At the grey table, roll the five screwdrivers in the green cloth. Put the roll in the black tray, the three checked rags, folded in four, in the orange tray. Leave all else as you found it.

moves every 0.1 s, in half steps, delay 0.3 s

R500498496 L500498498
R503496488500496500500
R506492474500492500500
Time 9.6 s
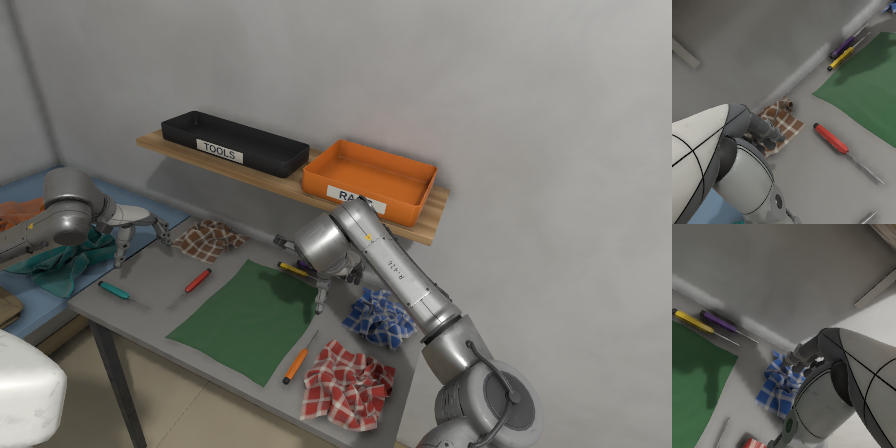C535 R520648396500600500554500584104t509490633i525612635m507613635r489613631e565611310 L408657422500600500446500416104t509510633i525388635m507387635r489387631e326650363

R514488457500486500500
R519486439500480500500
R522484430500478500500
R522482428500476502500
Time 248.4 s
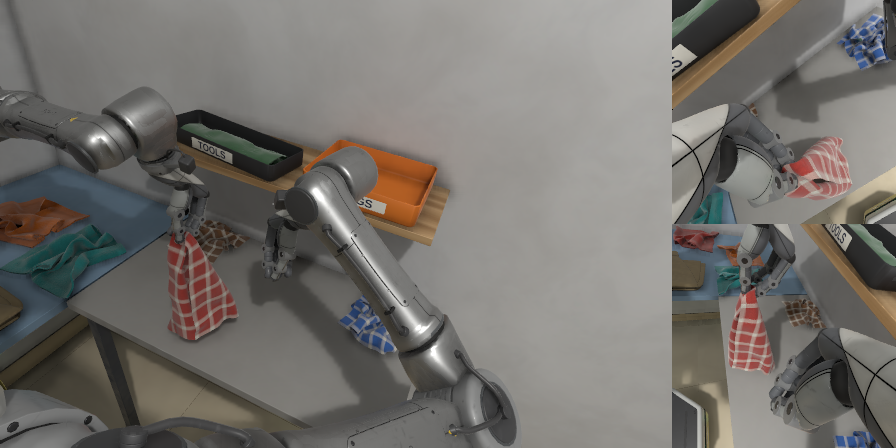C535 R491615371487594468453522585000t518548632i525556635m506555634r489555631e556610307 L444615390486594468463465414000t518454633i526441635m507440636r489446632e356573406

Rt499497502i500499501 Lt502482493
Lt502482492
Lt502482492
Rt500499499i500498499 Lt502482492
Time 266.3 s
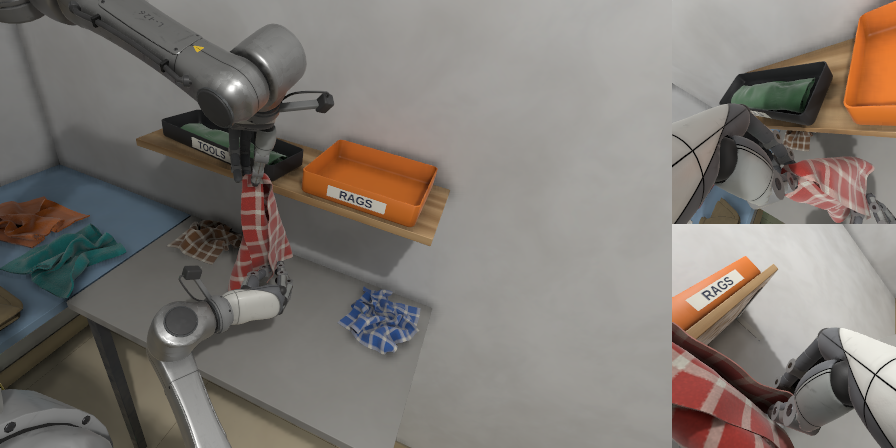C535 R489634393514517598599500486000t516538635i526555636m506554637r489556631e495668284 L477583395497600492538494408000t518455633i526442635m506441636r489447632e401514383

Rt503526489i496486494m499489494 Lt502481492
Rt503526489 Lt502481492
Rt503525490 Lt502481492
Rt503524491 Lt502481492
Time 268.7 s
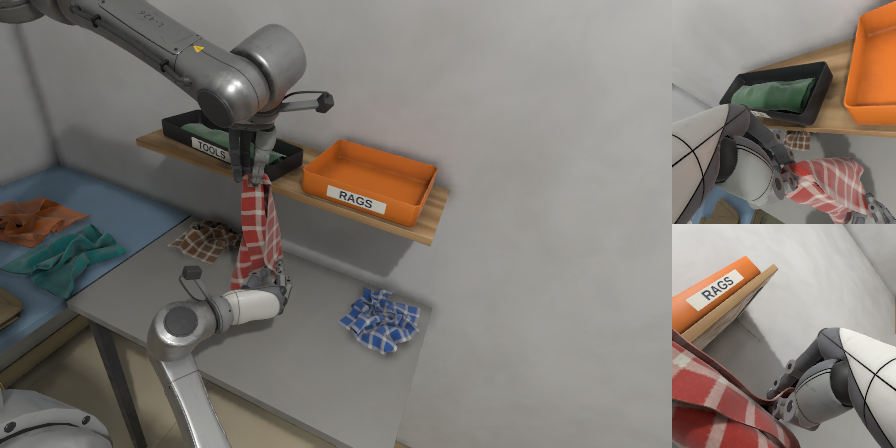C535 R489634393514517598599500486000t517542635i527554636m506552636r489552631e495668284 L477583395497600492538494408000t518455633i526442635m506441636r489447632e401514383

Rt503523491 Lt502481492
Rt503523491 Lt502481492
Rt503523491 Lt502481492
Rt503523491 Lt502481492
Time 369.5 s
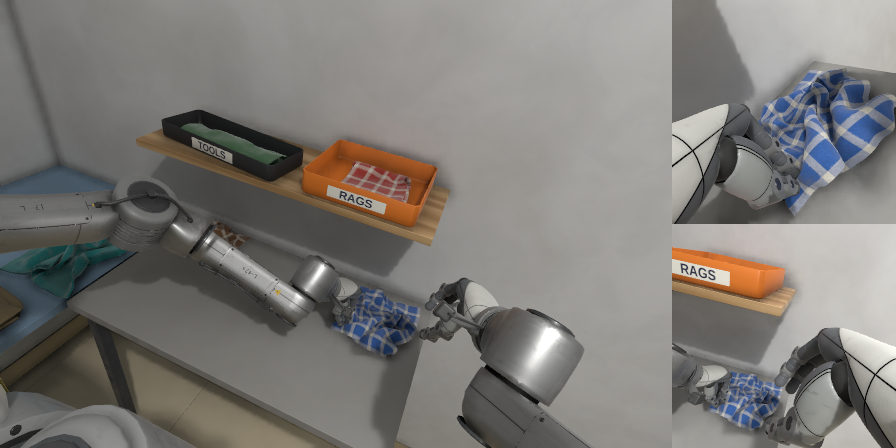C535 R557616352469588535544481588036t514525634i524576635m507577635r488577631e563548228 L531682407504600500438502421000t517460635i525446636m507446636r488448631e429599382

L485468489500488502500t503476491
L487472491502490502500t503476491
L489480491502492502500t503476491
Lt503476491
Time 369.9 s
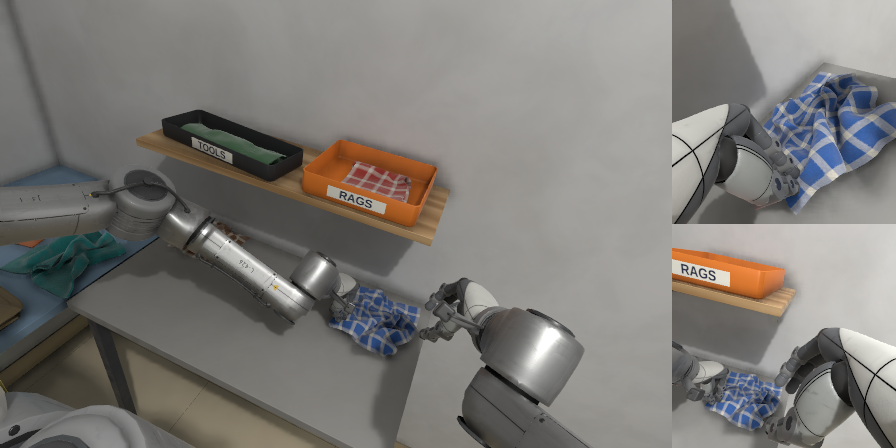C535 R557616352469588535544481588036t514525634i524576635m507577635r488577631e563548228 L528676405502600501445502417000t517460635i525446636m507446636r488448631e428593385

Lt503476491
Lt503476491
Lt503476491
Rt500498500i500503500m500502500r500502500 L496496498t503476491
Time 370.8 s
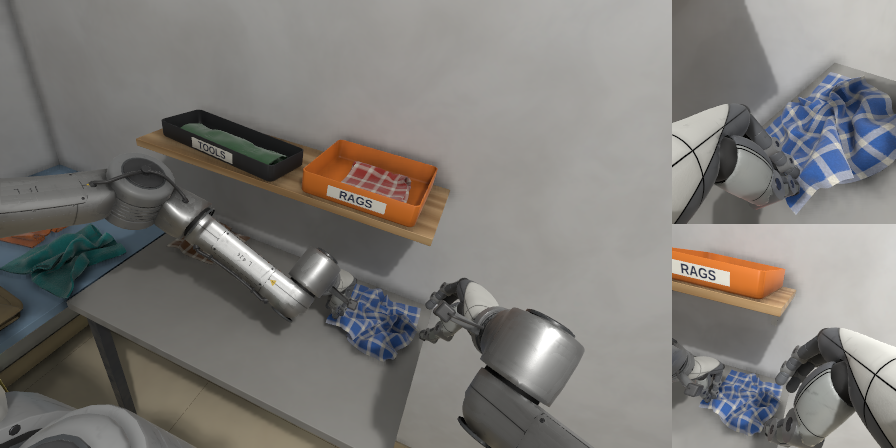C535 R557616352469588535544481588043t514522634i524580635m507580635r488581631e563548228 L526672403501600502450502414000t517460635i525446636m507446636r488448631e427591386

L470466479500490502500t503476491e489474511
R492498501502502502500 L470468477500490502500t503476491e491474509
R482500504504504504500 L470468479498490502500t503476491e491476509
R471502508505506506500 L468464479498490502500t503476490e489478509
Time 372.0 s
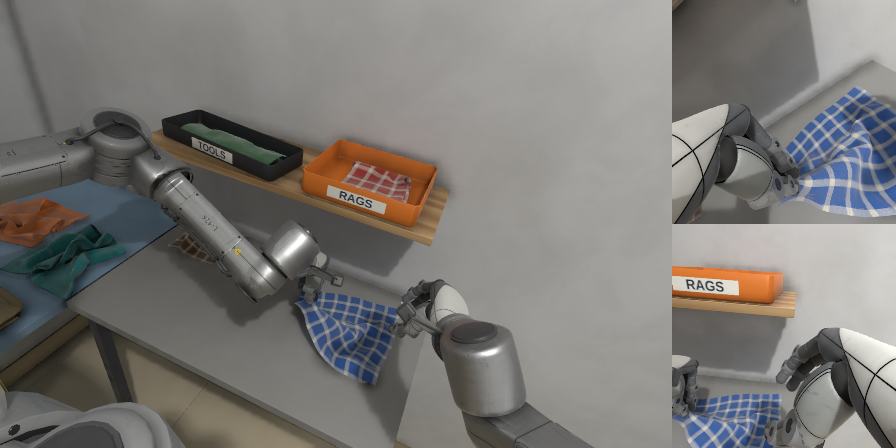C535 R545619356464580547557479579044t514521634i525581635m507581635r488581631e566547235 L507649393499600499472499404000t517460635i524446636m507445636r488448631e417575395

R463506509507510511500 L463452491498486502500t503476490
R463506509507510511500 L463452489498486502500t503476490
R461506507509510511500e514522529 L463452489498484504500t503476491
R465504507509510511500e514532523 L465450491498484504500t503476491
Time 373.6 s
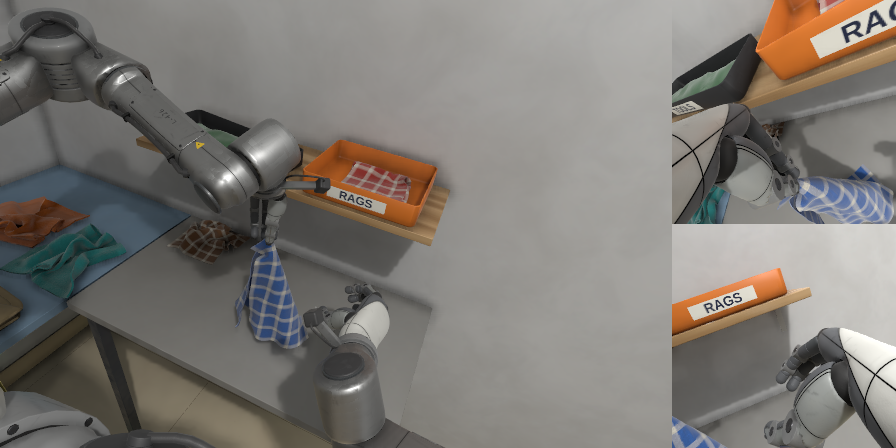C535 R518624364461553575583484554044t514521634i525581635m507581635r488581631e574577254 L484608392497600493515493401000t517460635i524447635m507445636r488448631e405539395

R470508501507510511500e492570523 L482454504500488502500t503476490e495466486
R470508501507510511500e488572525 L486462505500490502500t503476491e497474488
R470508503509510511500e486572525 L490468503500492502500t503476491e499472486
R470508501509510511500e482570523 L492470503500492502500t503476491e501470484
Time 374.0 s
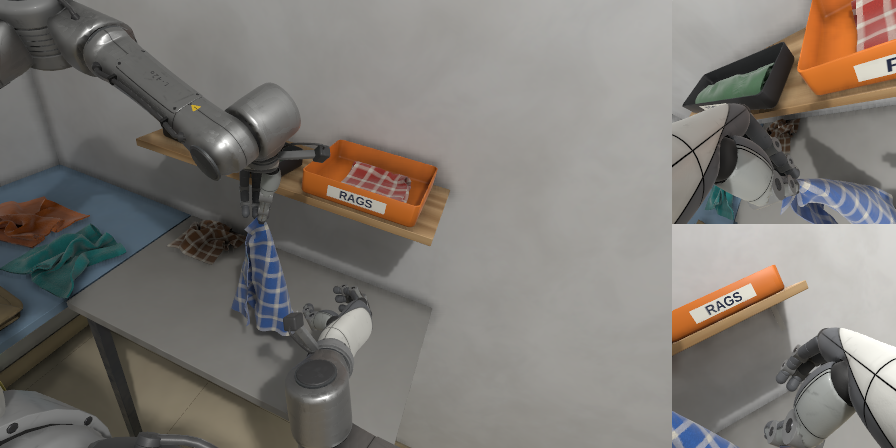C535 R513625365462545581587488547044t514521634i525581635m507581635r488581631e573591258 L480598393497600492525493403000t517460635i524447635m507445636r488448631e402529391

R472510500509510511500e478570522 L492468503500492500500t503476490e502470482
R472510500509512511500e476570520 L492468503500492500500t503476490e499476486
R470510499509512511500e472572520 L492468503500492500500t503476490
R470508499509510511500e469570515 L492468505502492500500t503476490e501482488
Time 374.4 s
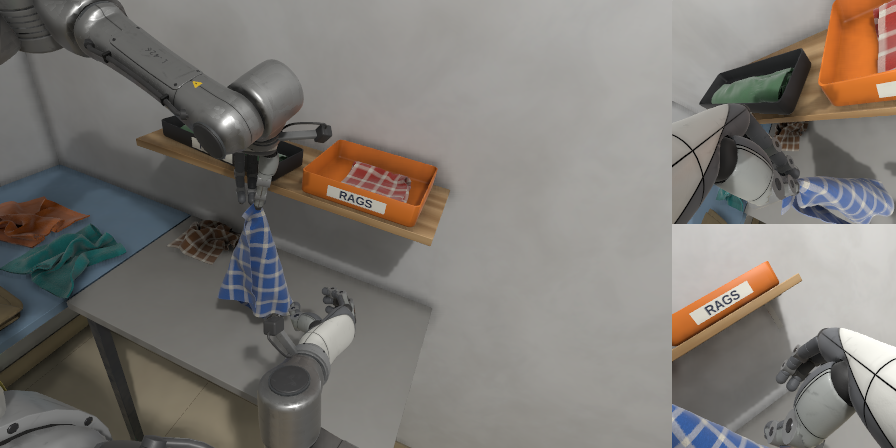C535 R507627366465537586591492540044t514521634i525581635m507581635r488581631e569606263 L479591394496600492531493405000t517460635i524447635m507445636r488448631e401522388

R472510500507510511500e469566511 L492472505502494502500t503476490e501478484
R476508498507508509500e469558505 L492476503500494502500t503476490e502476482
R482504498505506506500e474544500 L494480501500496500500t503476490e504480482
Lt503476491
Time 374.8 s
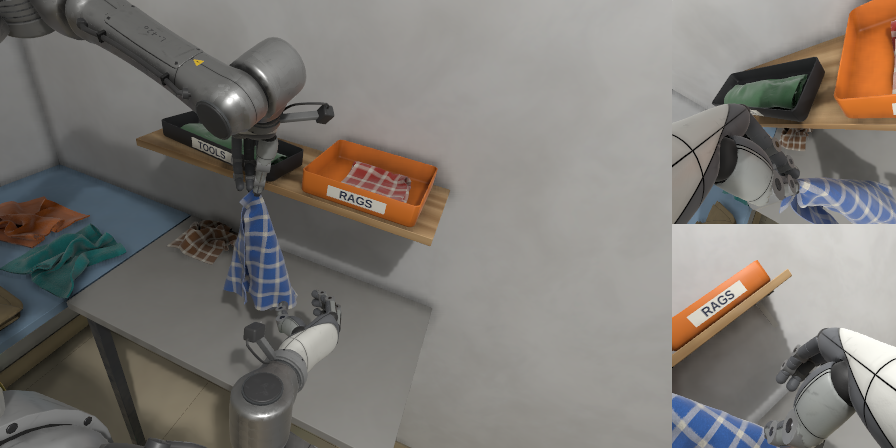C535 R502629366470529591595498533044t514521634i525581635m507581635r488581631e563620266 L478585395496600492536494407000t517459635i524447635m507446636r488448631e401517385

Lt503476491
Lt503476490
Lt503476490
Lt502479491
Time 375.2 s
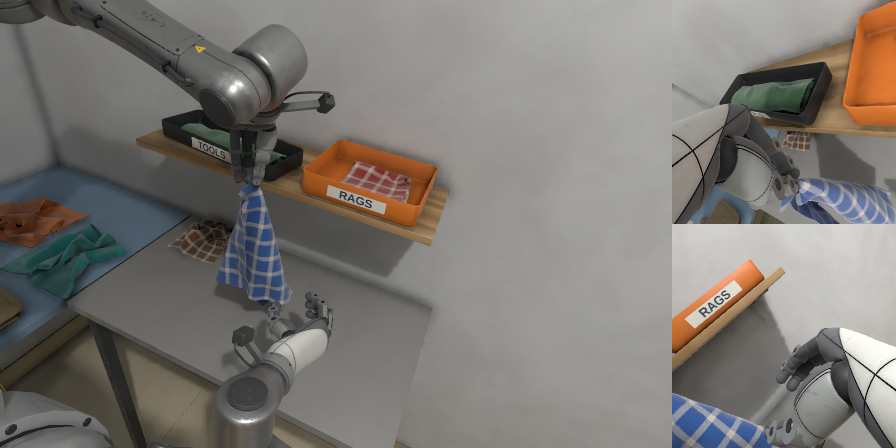C535 R500630366471526592595500530044t514521634i525581635m507581635r488581631e560626266 L477583395496600492538494408000t517459635i524447635m507446636r488448631e401514383

R496498498 Lt502479491
R496500498 Lt502479491
Lt502479492
Lt502479492
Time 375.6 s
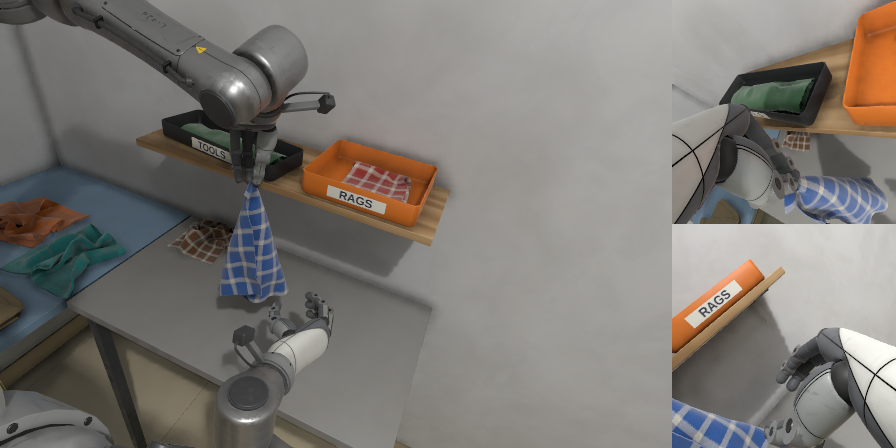C535 R500630366471526592595500530044t514521634i525581635m507581635r488581631e560626266 L477583396496600492538494408000t517457634i524449635m507446635r488448631e401514383

R496498498 Lt502479492
Lt502479491
Lt502479491
Lt502479491
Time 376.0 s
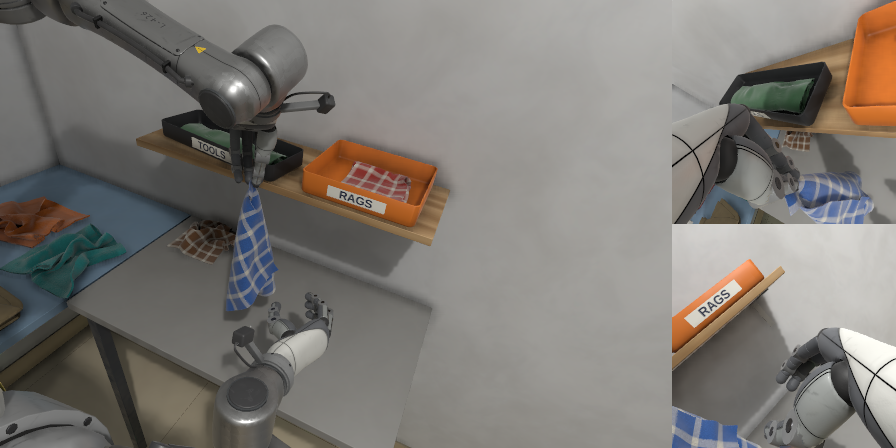C535 R500630366471526592595500530044t514521634i525581635m507581635r488581631e560627266 L477583396496600492538494408000t517457634i524449635m507446635r488448631e401514383

Lt502479492
Lt502479492
Lt502479491
Lt502479491
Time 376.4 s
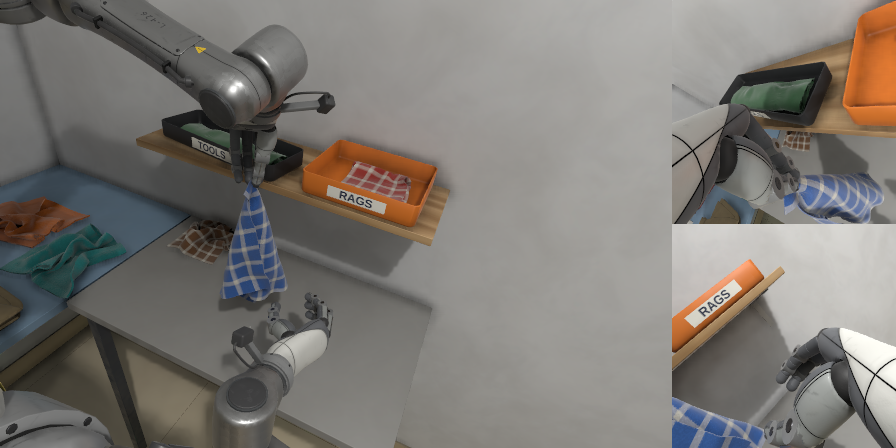C535 R500630366471526592595500530044t514521634i525581635m507581635r488581631e560627266 L477583396496600492538494408000t517457634i524449635m507446635r488448631e401514383

Lt502479491
Lt502479492
Lt502479492
Lt502479491
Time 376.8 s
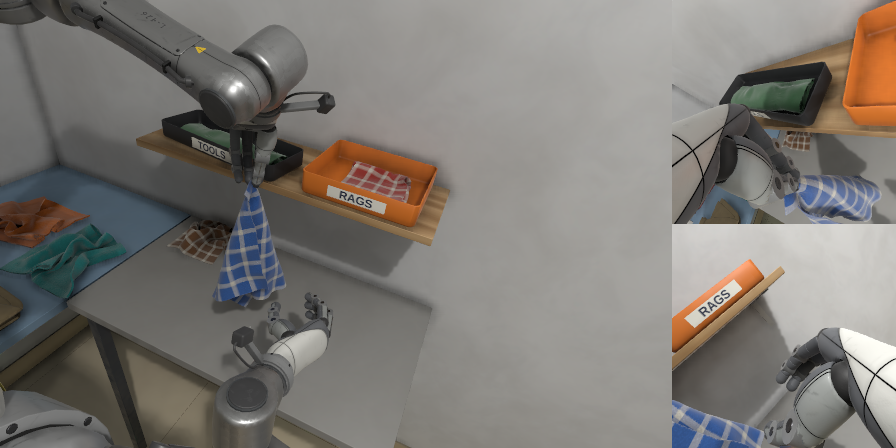C535 R500630366471526592595500530044t514521634i525581635m507581635r488581631e560627266 L477583396496600492538494408000t517457634i524449635m507446635r488448631e401514383

Lt502479491
Lt502479491
Lt502479492
Lt502479492
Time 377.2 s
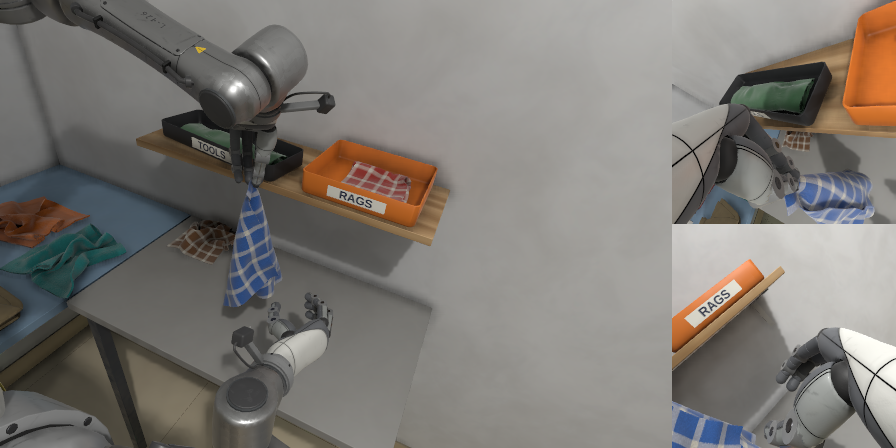C535 R500630366471526592595500530044t514521634i525581635m507581635r488581631e560627266 L477583396496600492538494408000t517457634i524449635m507446635r488448631e401514383

Lt502479491
Lt502479491
Lt502479491
Lt502479492
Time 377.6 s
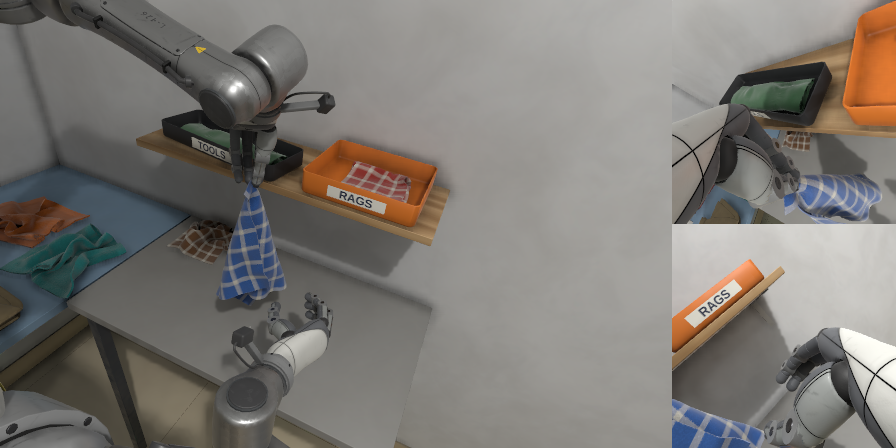C535 R500630366471526592595500530044t514521634i525581635m507581635r488581631e560627266 L477583396496600492538494408000t517457634i524449635m507446635r488448631e401514383

Lt502479492
Lt502479491
Lt502479491
Lt502479491
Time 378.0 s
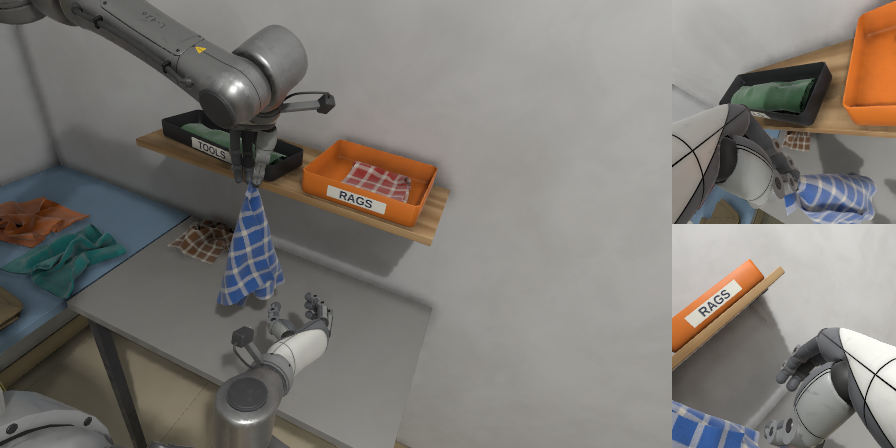C535 R500630366471526592595500530044t514521634i525581635m507581635r488581631e560627266 L477583396496600492538494408000t517457634i524449635m507446635r488448631e401514383

Lt502479492
Lt502479492
Lt502479491
Lt502479491
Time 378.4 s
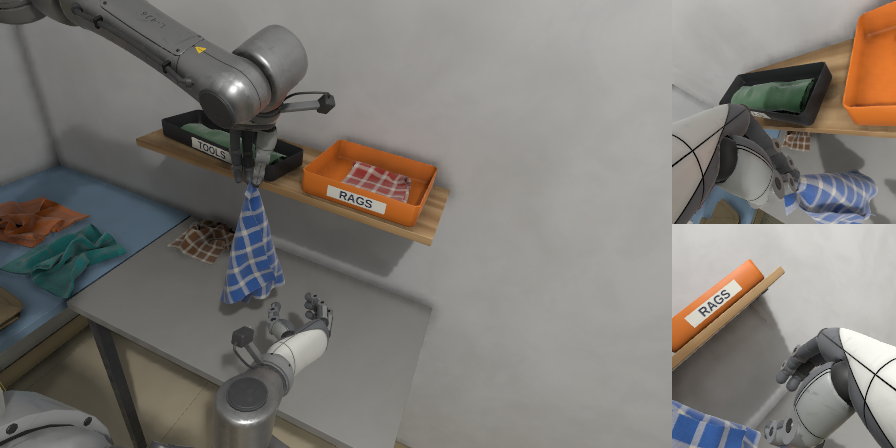C535 R500630366471526592595500530044t514521634i525581635m507581635r488581631e560627266 L477583396496600492538494408000t517457634i524449635m507446635r488448631e401514383

Lt502479491
Lt502479492
Lt502479492
Lt502479491
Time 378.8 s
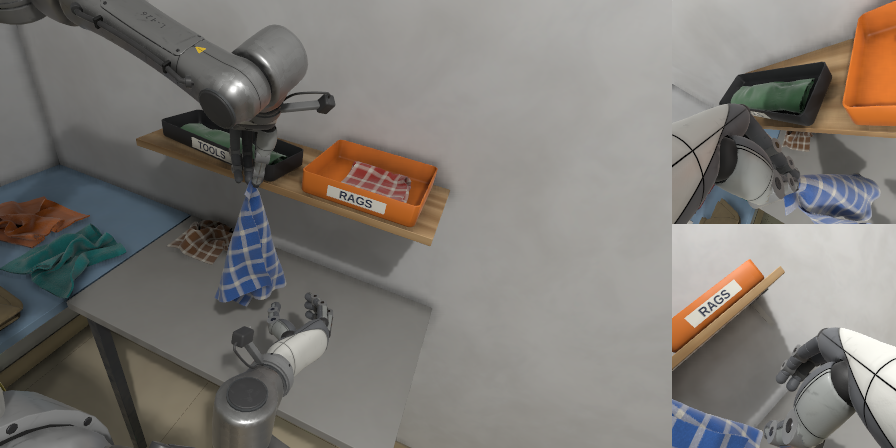C535 R500630366471526592595500530044t514521634i525581635m507581635r488581631e560627266 L477583396496600492538494408000t517457634i524449635m507446635r488448631e401514383

Lt502479491
Lt502479491
Lt502479492
Lt502479492
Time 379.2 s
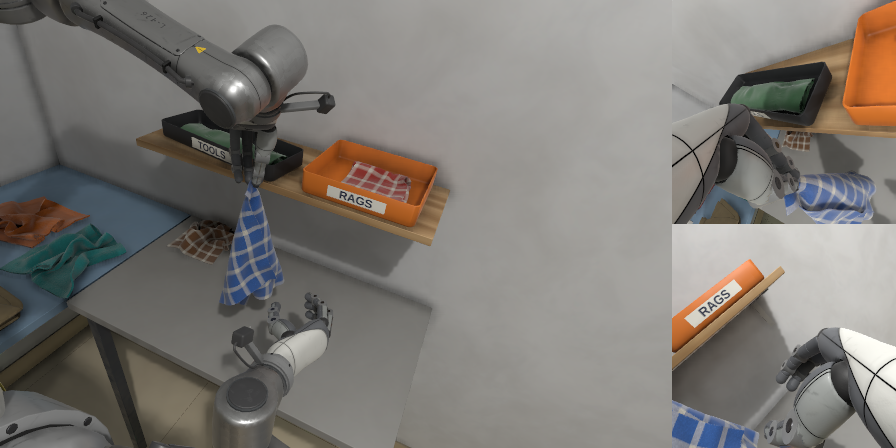C535 R500630366471526592595500530044t514521634i525581635m507581635r488581631e560627266 L477583396496600492538494408000t517457634i524449635m507446635r488448631e401514383

Lt502479491
Lt502479491
Lt502479491
Lt502479492
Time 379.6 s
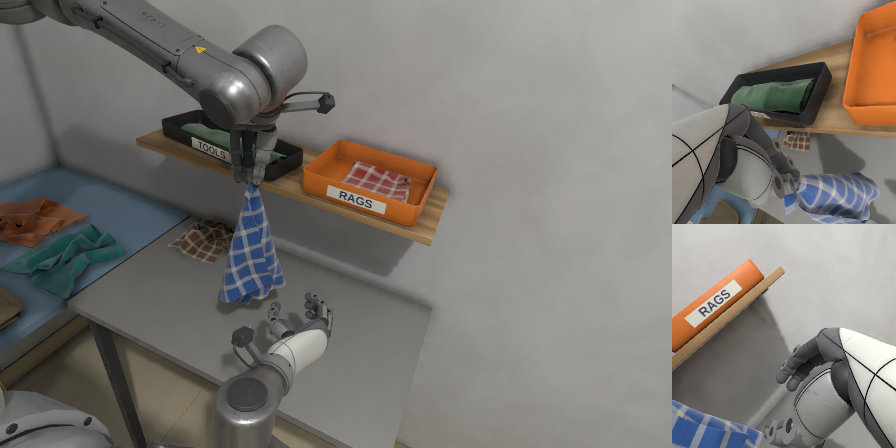C535 R500630366471526592595500530044t514521634i525581635m507581635r488581631e560627266 L477583396496600492538494408000t517457634i524449635m507446635r488448631e401514383

Lt502479492
Lt502479491
Lt502479491
Lt502479491
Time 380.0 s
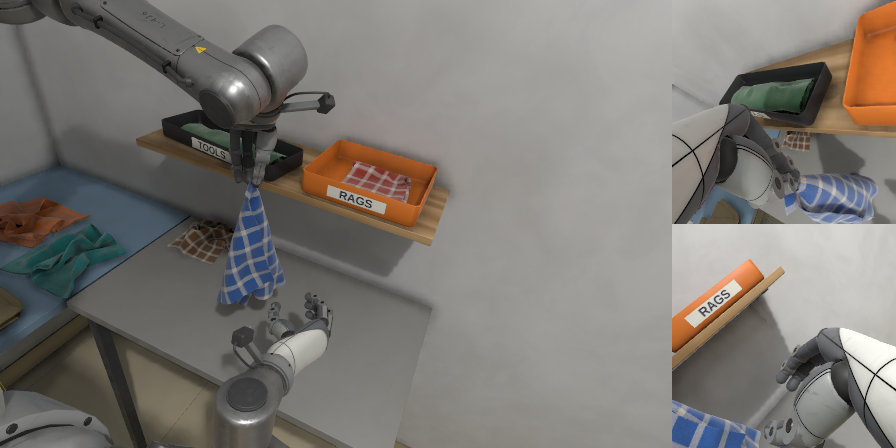C535 R500630366471526592595500530044t514521634i525581635m507581635r488581631e560627266 L477583396496600492538494408000t517457634i524449635m507446635r488448631e401514383

Lt502479492
Lt502479492
Lt502479491
Lt502479491
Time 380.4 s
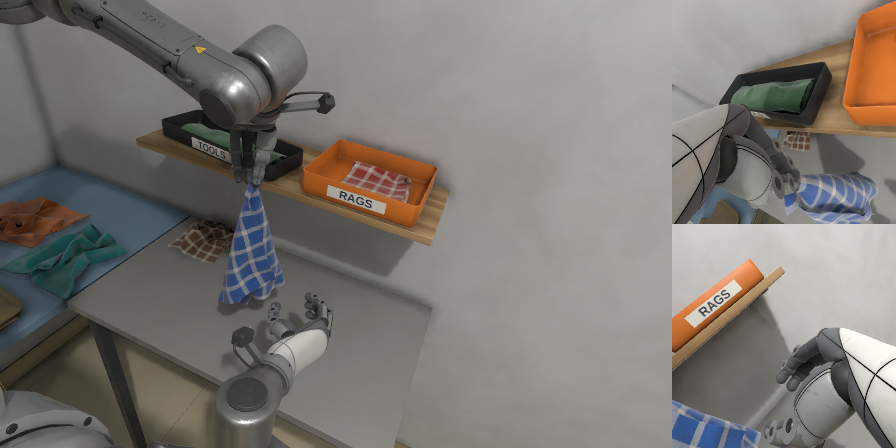C535 R500630366471526592595500530044t514521634i525581635m507581635r488581631e560627266 L477583396496600492538494408000t517457634i524449635m507446635r488448631e401514383

Lt502479491
Lt502479492
Lt502479492
Lt502479491
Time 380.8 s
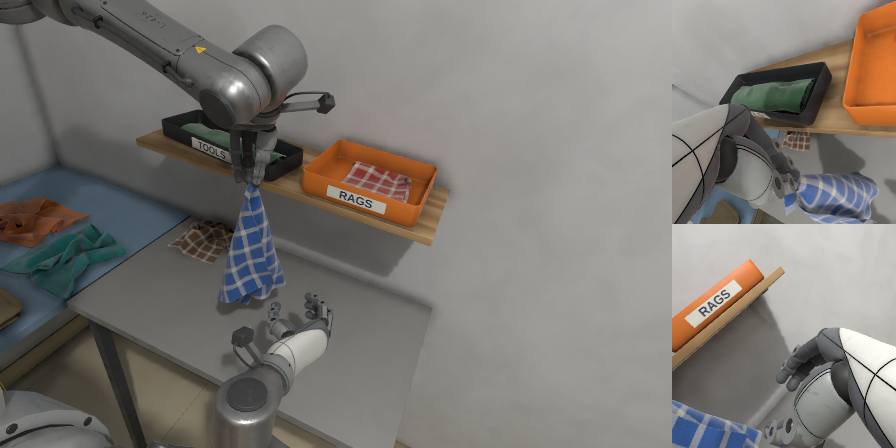C535 R500630366471526592595500530044t514521634i525581635m507581635r488581631e560627266 L477583396496600492538494408000t517457634i524449635m507446635r488448631e401514383

Lt502479491
Lt502479491
Lt502479492
Lt502479492
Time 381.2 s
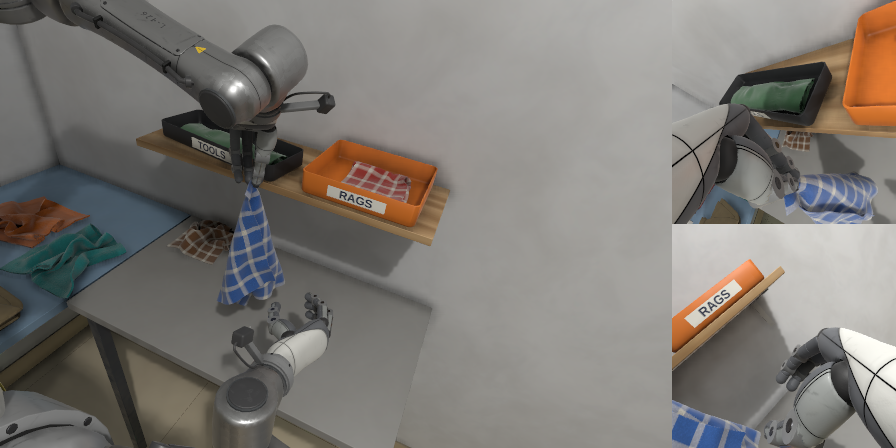C535 R500630366471526592595500530044t514521634i525581635m507581635r488581631e560627266 L477583396496600492538494408000t517457634i524449635m507446635r488448631e401514383

Lt502479491
Lt502479491
Lt502479491
Lt502479492
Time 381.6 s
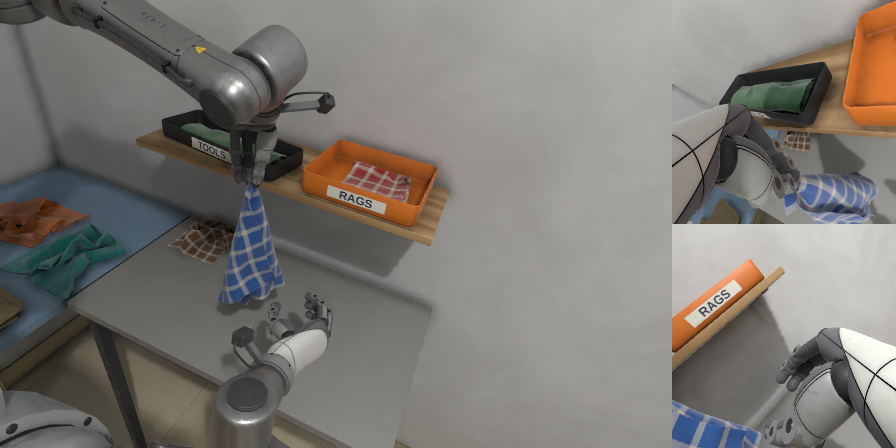C535 R500630366471526592595500530044t514521634i525581635m507581635r488581631e560627266 L477583396496600492538494408000t517457634i524449635m507446635r488448631e401514383

Lt502479492
Lt502479491
Lt502479491
Lt502479491
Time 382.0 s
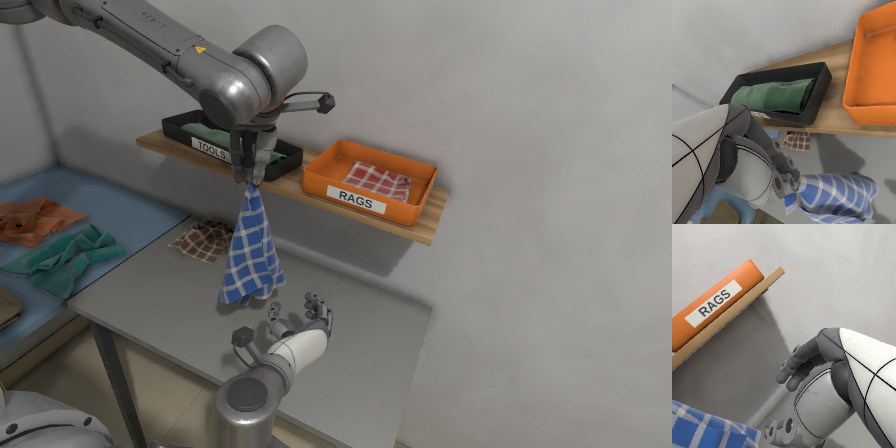C535 R500630366471526592595500530044t514521634i525581635m507581635r488581631e560627266 L477583396496600492538494408000t517457634i524449635m507446635r488448631e401514383

Lt502479492
Lt502479492
Lt502479491
L496496498t502479491
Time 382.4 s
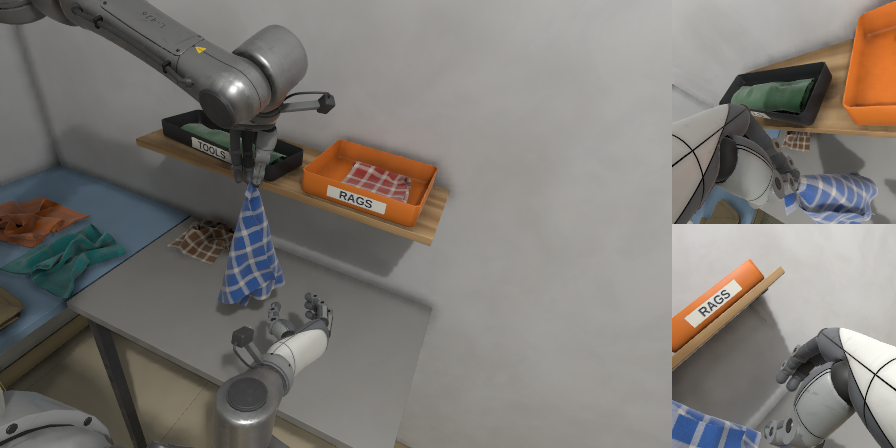C535 R500630366471526592595500530044t514521634i525581635m507581635r488581631e560627266 L477583396496600492538494408000t517457634i524449635m507446635r488448631e401514383

L498496498500504500500t502479491
L500494500500508498500t502479492
L504494500502512498500t502479492
L504492500502512498500t502479491
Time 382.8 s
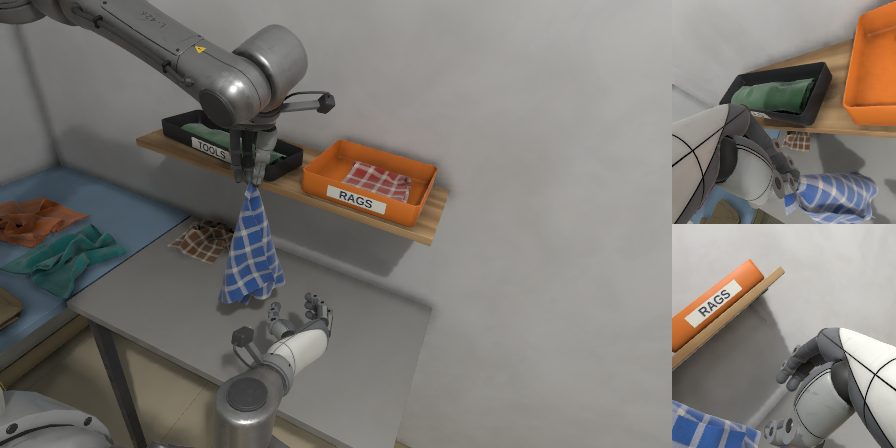C535 R500630366471526592595500530044t514521634i525581635m507581635r488581631e560627266 L477583395496600492537494407000t517457634i524449635m507446635r488448631e401514383

L504492500500514498500t502479491
L504492500500516498500t502479491
L506494501500520498500t502479492
R496498500 L510494501500524496500t502479492
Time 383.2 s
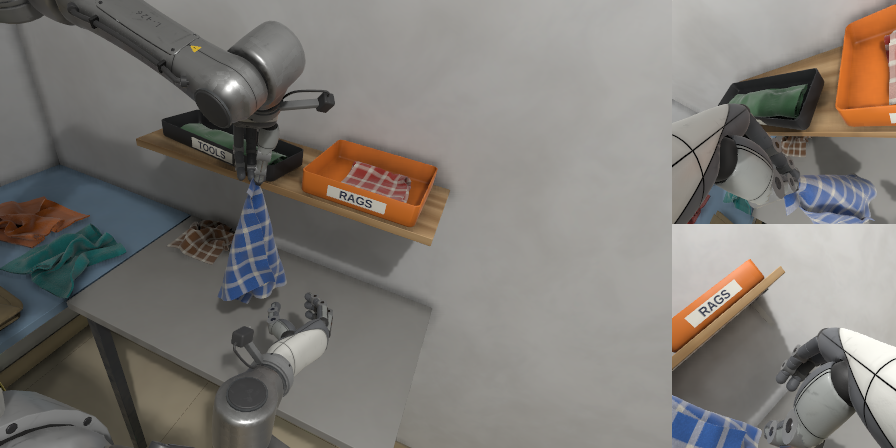C535 R500630366471526592595500530044t514521634i525581635m507581635r488581631e560627266 L479582396496600493528494404000t517457634i524449635m507446635r488448631e399514384

R494498501502502500500e490516499 L512494499500528496500t502479491
R492496503e482526500 L512494499500532498500t502479491
R488494503500504500500e478534502 L512496499500534498500t502479491
R486494501500504500500e473534506 L512496499500534496500t502479491
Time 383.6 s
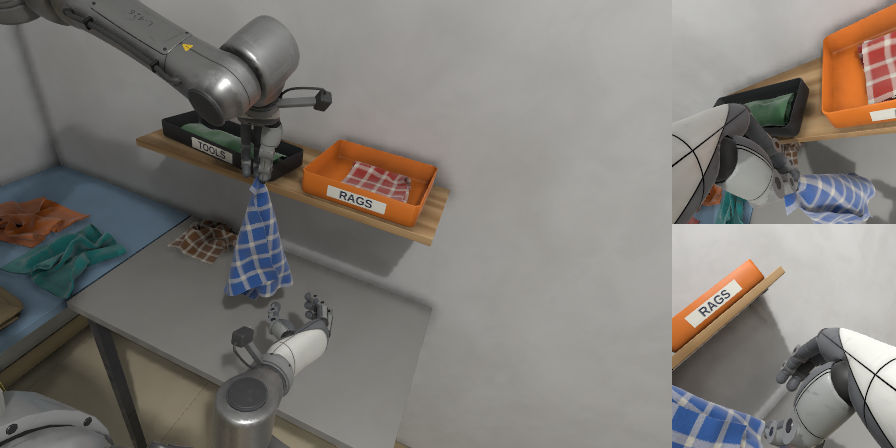C535 R500630366472526592596500529044t514521634i525581635m507581635r488581631e559628266 L482581396497600494509494401000t517457634i524449635m507446635r488448631e397515385

R486494503502506500500e473534508 L512496499500532496500t502479492
R488494503502506500500e473532510 L512496499500532498500t502479492
R488494503502506500500e473532510 L514496499500532498500t502479492
R486496503e471534508 L514496499500532496500t502479491
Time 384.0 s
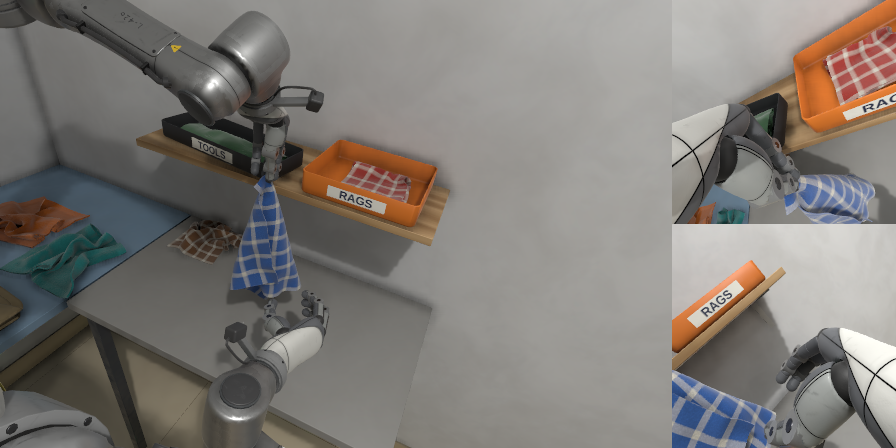C535 R498629367474526593596500527044t514521634i525581635m507581635r488581631e554635266 L485580396497600495488494401000t517457634i524449635m507446635r488448631e394517387

R486494503502504500500e469534507 L512496499500532496500t502479491
R486494503502506500500e469532507 L512494499500534496500t502479491
R486494503e467528509 L512496499500534498500t502479491
R486494503502504498500e467530507 L512496499500532498500t502479492
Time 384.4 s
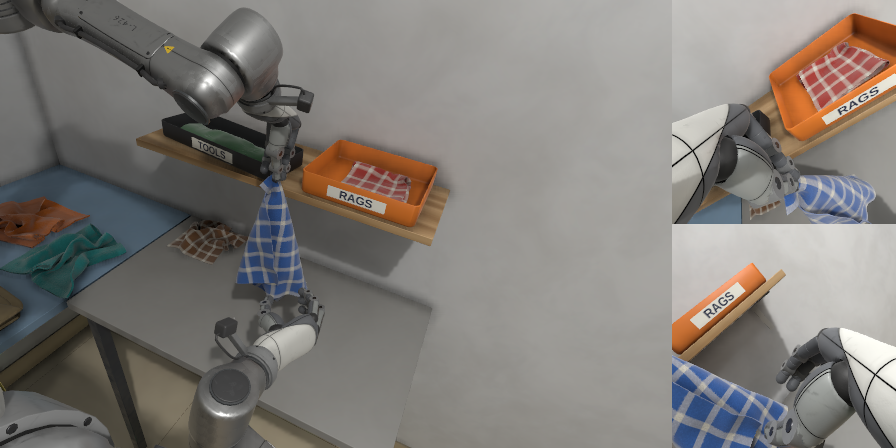C535 R496628368477525594597500523044t514521634i525581635m507581635r488581631e548642268 L488580396497600496466495406000t517457634i524449635m507446635r488448631e391520390

R488494503502506500500e467530507 L514496499500532496500t502479492
R488494503502506500500e465528509 L514494499500532496500t502479492
R486494503e465526505 L512496501500534496500t502479491
R486494503500504500500e465528507 L512496501500534498500t502479491
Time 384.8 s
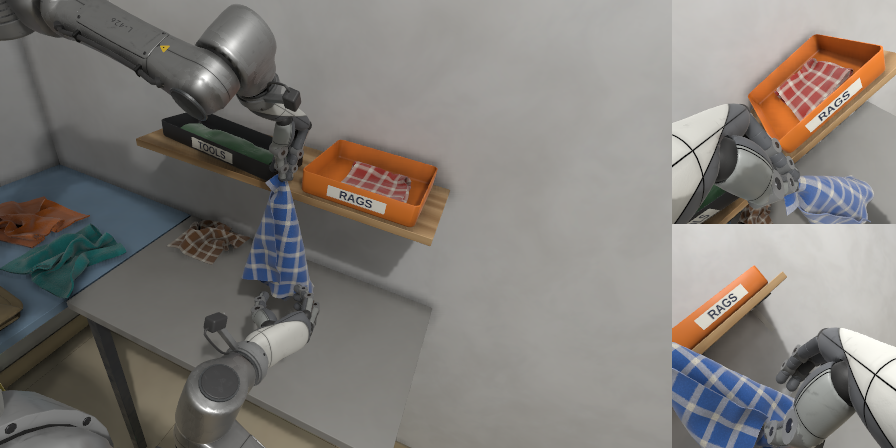C535 R494627369481524595598499520044t514521634i525581635m507581635r488581631e541648269 L492579396497600497444496417000t517457634i524449635m507446635r488448631e389523392

R486494503502506500500e463526509 L512496499498532498500t502479491
R488494503502506500500e463526509 L512496499498530498500t502479492
R488494503502506500500e463524507 L512496499500526496500t502479492
R486494503e463524507 L510498499500522498500t502479492
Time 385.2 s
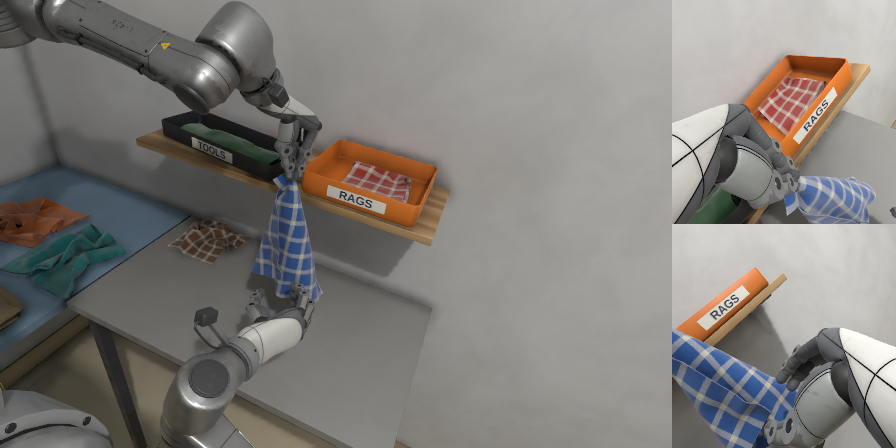C535 R492626370484523596599499516044t514521634i525581635m507581635r488581631e534654270 L495579397498600497426496433000t517457634i524449635m507446635r488448631e387526394

R486494501502504500500e463522505 L506498499500516498500t502479491
R488494501502504500500e463522505 L504498498500514498500t502479491
R488494501502506500500e461520505 L504496498500512498500t502479491
R486494501e463516507 L504498500500512500500t502479492
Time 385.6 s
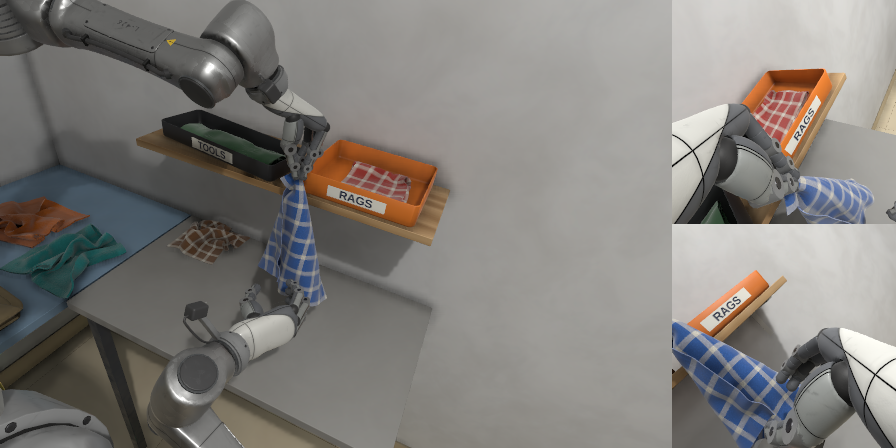C535 R489625371488522597599500513044t514521634i525581635m507581635r488581631e526659272 L498579397499600497416497447000t517457634i524449635m507446635r488448631e387529396

R486496503502506500500e471512512 L504498500500512500500t502479492
R488496503 L504500498500510500500t502479492
R490496501502504500500 L502500498500508498500t502479491
R494496499 L502498498500506498500t502479491
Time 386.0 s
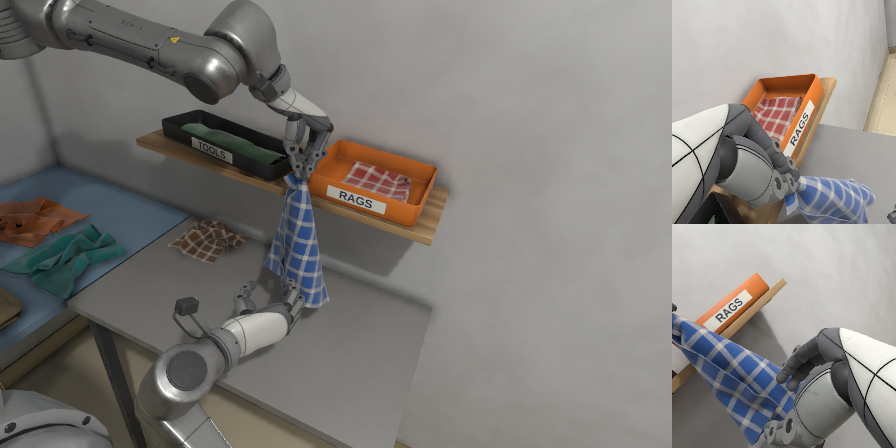C535 R487625371491521597600500509044t514521634i525581635m507581635r488581631e519663273 L499578397499600497412497453000t517457634i524449635m507446635r488448631e387530396

Lt502479491
Lt502479492
Lt502479492
Lt502479492
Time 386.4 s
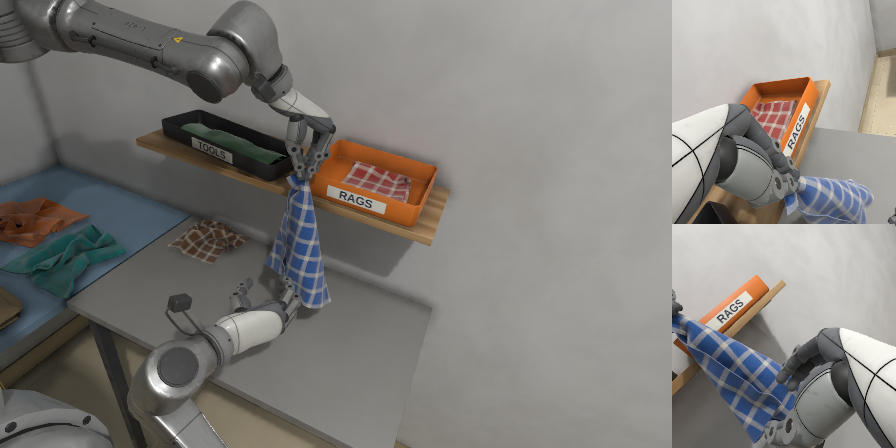C535 R486624372493521598600500508044t514521634i525581635m507581635r488581631e517663274 L500579397499600497410498457000t517457634i524449635m507446635r488448631e388531397

Lt502479491
Lt502479491
Lt502479491
Lt502479492
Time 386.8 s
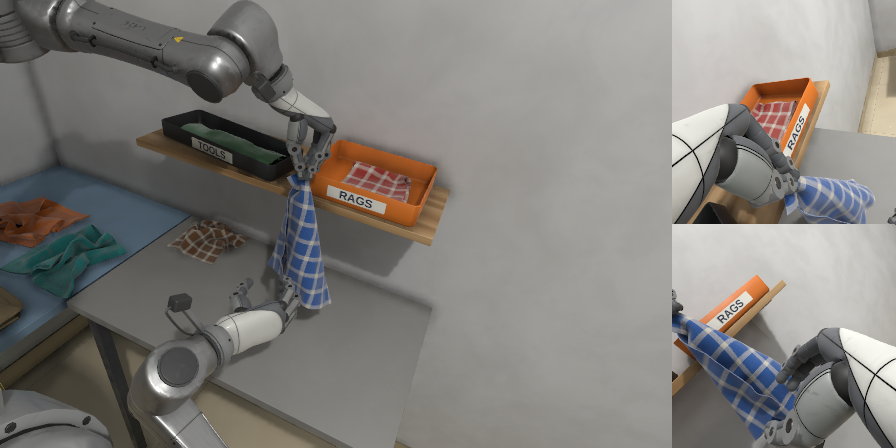C535 R486624372493521598600500508044t514521634i525581635m507581635r488581631e517663274 L500579397499600497410498457000t517457634i524449635m507446635r488448631e388531397

Lt502479492
Lt502479492
Lt502479491
Lt502479491
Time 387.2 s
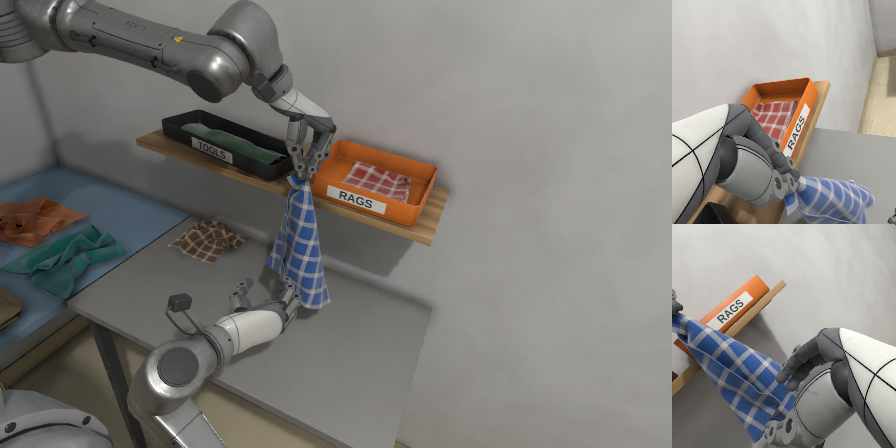C535 R486624372493521598600500508044t514521634i525581635m507581635r488581631e517663274 L500579397499600497410498457000t517457634i524449635m507446635r488448631e388531397

Lt502479491
Lt502479492
Lt502479492
Lt502479492
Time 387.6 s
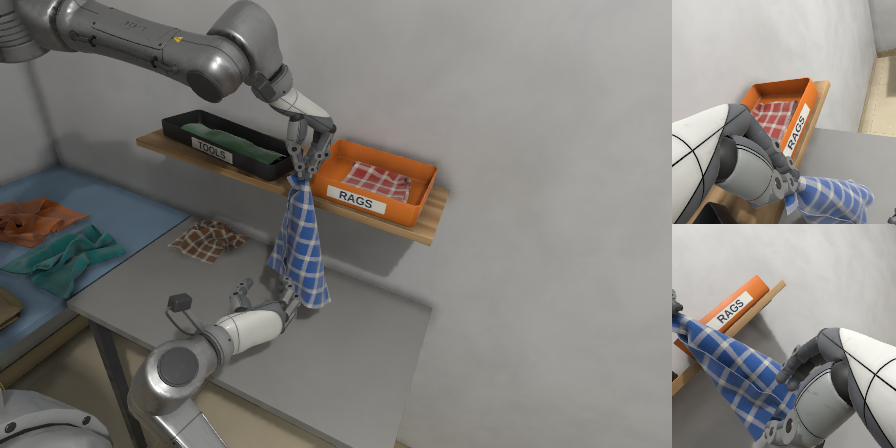C535 R486624372493521598600500508044t514521634i525581635m507581635r488581631e517663274 L500579397499600497410498457000t517457634i524449635m507446635r488448631e388531397

Lt502479491
Lt502479491
Lt502479491
Lt502479492
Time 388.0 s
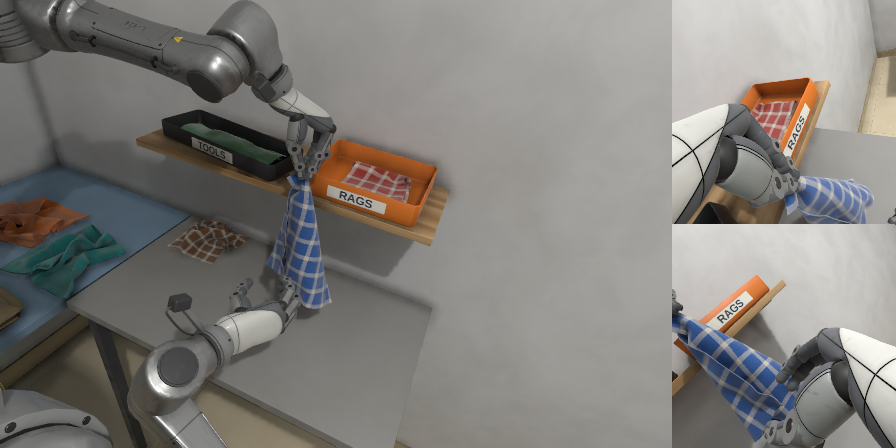C535 R486624372493521598600500508044t514521634i525581635m507581635r488581631e517663274 L500579397499600497410498457000t517457634i524449635m507446635r488448631e388531397

Lt502479492
Lt502479492
Lt502479491
Lt502479491
Lt502479491
Lt502479492
R500498498 Lt502479492
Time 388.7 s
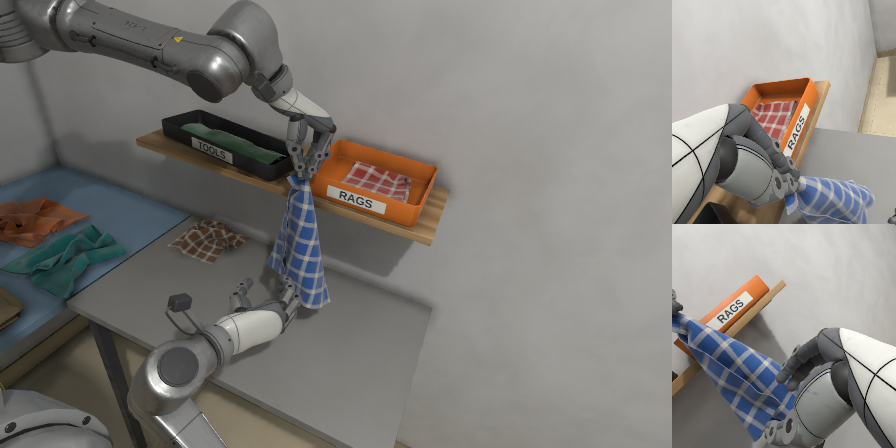C535 R486624372493521598600500508044t514521634i525581635m507581635r488581631e517663274 L500579397499600497410498457000t517457634i524449635m507446635r488448631e388531397

R502500502 Lt502479492
R504504504502498500500 Lt502479491
R507506511506496501500 Lt502479491
R511508515510494501500 Lt502479491
R513510517510492501500 Lt502479492
R513510517510492501500e522492476 Lt502479492
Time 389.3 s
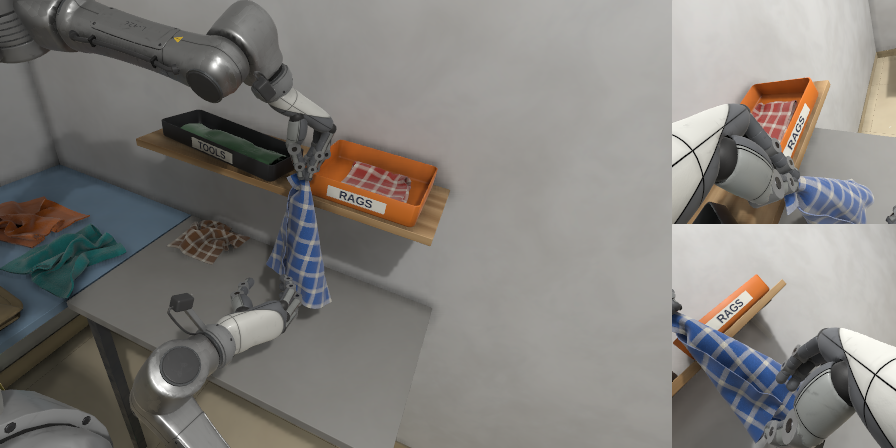C535 R487625373492520598600500509044t514521634i525581635m507581635r488581631e518663273 L500579397499600497410498457000t517457634i524449635m507446635r488448631e388531397

R511510517510492501500e512496475 Lt502479492
R511510515510492501500e506500474 Lt502479491
R507510515508494501500e500502482 Lt502479491
R503506516506496501500e491506491 Lt502479491
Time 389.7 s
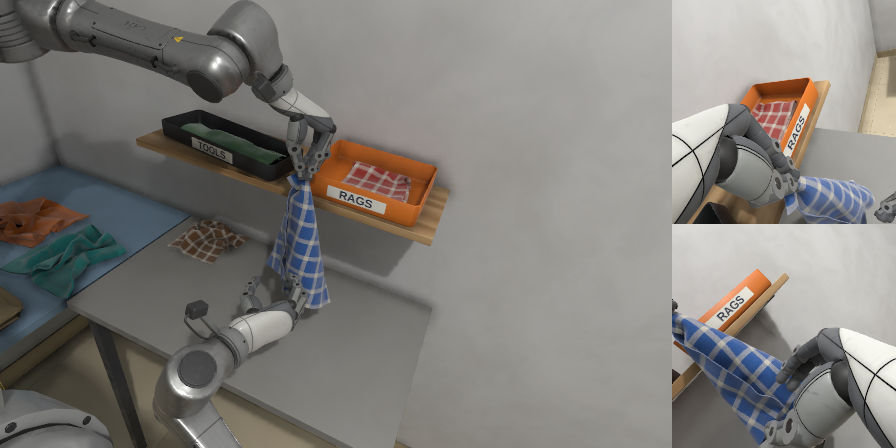C535 R490627377487513598599500514044t514521634i525581635m507581635r488581631e522661268 L500579397499600497410498457000t517457634i524449635m507446635r488448631e388531397

R492504519504498500500e480510502 Lt502479492
R486500519e471514512 Lt502479492
R482498517 Lt502479492
R485498515 Lt502479491
